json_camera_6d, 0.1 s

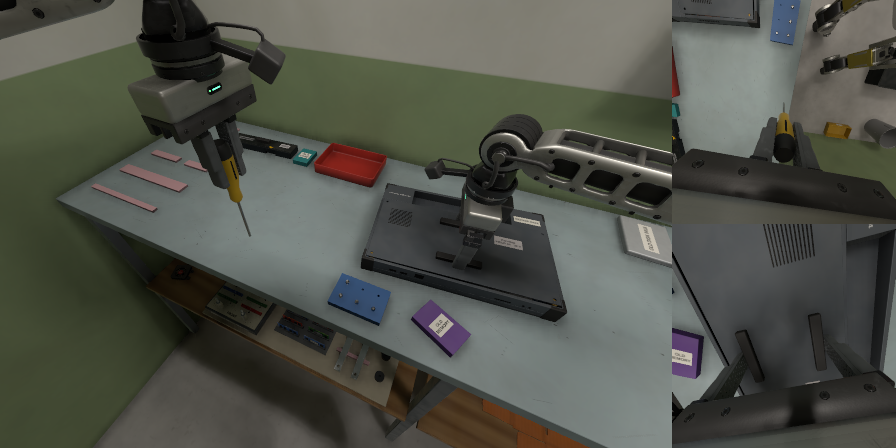R 238 29 531, 2 66 75, 32 -72 62, 104. L -139 -68 359, 2 69 72, -47 64 -60, 21. Base. Camera 1308, 0 -69 -72
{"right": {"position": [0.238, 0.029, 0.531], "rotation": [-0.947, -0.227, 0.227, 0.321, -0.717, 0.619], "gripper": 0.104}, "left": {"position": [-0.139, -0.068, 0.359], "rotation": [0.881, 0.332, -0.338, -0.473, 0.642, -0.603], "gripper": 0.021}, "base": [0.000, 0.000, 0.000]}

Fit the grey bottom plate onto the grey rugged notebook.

{"right": {"position": [0.238, 0.033, 0.530], "rotation": [-0.947, -0.229, 0.223, 0.320, -0.718, 0.618], "gripper": 0.094}, "left": {"position": [-0.139, -0.068, 0.359], "rotation": [0.881, 0.331, -0.338, -0.473, 0.642, -0.603], "gripper": 0.000}, "base": [0.000, 0.000, 0.000]}
